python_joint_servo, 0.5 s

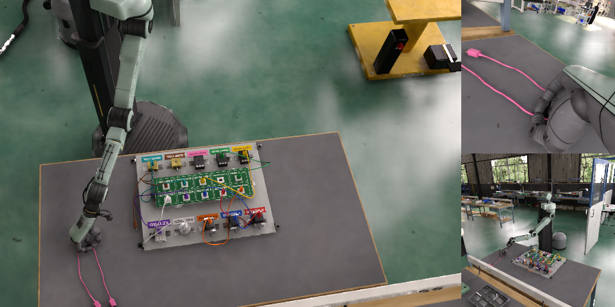R joints 76 52 43 -14 -55 54, 279 -824 798, 33 -18 -93, -48 -88 0, 0, tips 23 46 129, 25 62 131, 8 52 85, -13 48 75. Torso joints 513. Base. Camera 902 -1220 2754, -13 47 -87, 92 39 8
arm.servo_j([1.324, 0.910, 0.755, -0.239, -0.961, 0.945])
arm.gripper.move(0.000)
arm.move_thumb(0.023, 0.046, 0.129)
arm.move_index(0.025, 0.062, 0.131)
arm.move_middle(0.008, 0.052, 0.085)
arm.move_ring(-0.013, 0.048, 0.075)
torso.move(0.513)
base.move(0.000, 0.000, 0.000)

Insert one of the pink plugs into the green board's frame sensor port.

arm.servo_j([1.325, 0.912, 0.832, -0.225, -1.038, 0.921])
arm.move_thumb(0.023, 0.049, 0.127)
arm.move_index(0.026, 0.058, 0.129)
arm.move_middle(0.008, 0.053, 0.080)
arm.move_ring(-0.013, 0.049, 0.072)
